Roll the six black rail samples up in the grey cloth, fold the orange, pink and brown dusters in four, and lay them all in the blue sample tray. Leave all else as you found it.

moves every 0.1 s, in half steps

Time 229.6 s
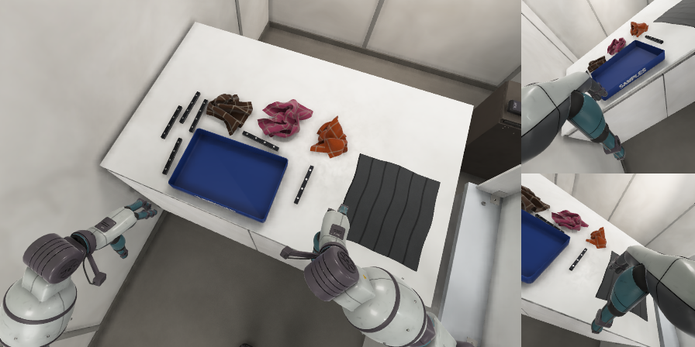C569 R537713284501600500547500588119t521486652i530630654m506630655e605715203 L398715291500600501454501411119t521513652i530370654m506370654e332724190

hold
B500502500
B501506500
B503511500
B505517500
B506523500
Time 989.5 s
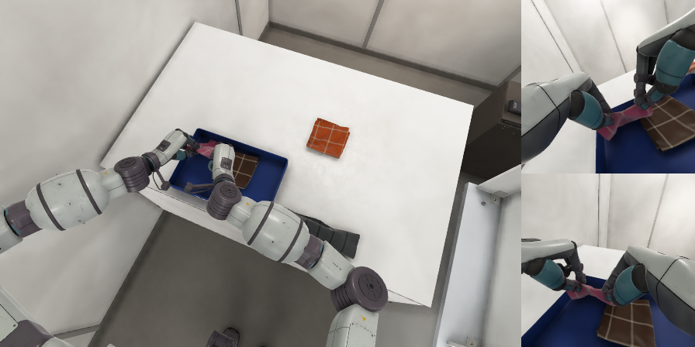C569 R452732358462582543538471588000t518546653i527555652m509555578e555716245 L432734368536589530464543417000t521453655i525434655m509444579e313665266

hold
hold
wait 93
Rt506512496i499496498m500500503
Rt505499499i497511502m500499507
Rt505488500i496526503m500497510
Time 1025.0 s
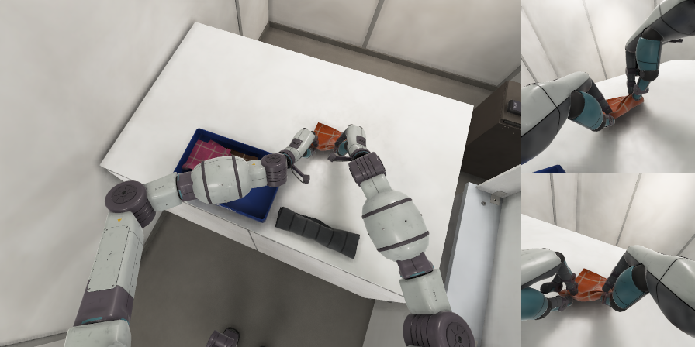C569 R563744370478594528540483590000t521538653i526558653m509556578e595703220 L540750373545586524469540414000t521452654i524431656m509445593e395708308

Lt500493499i501507498
Lt500494499i500504499
Lt501488497i501510497m500500499
Lt501482494i502515495m500501496
L500502502t502479493i503519493
L502502502m500500496
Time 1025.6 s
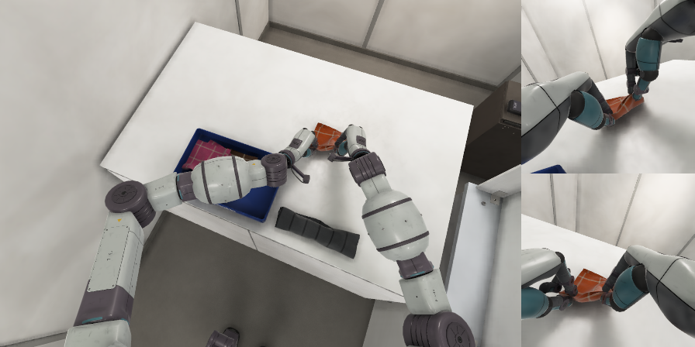C569 R563744370478594528540483590000t521538653i526558653m509556578e595703220 L540750373545586524469540414000t521453655i525434655m509446590e395708308

L502502502t502478493m500500496
L501500504m500500496
L501500504m500500496
L501500504i503518494m500500496
Lm500500496
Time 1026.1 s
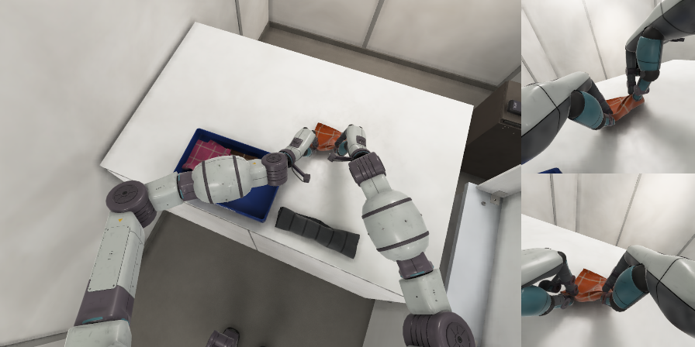C569 R563744370478594528540483590000t521538653i526558653m509556578e595703220 L541751374545586524469540414000t521453655i525434655m509446584e396708309

Lm500500496
Lm500499497
Lm500499498
hold
Lm500499499
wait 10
R500498500 L502496502
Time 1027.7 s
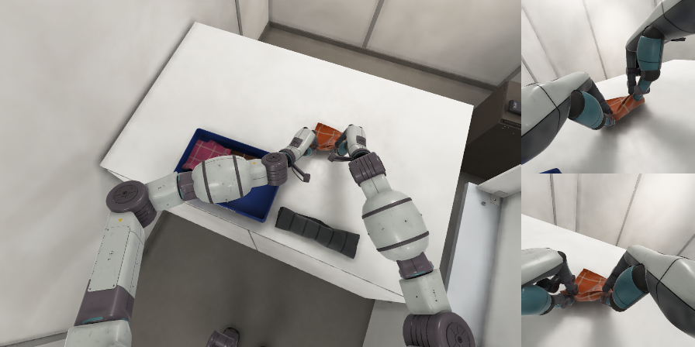C569 R563744370478594528540483590000t521538653i526558653m509556578e595703220 L541751374545586524469540414000t521453655i525434655m509444579e396708309

R502494502 L501490504500502500500
R502490502 L502480509
R503486505 L500476510500504498500
R503486505 L502474511500504498500
R503486505502498498500 L502474513498506498500
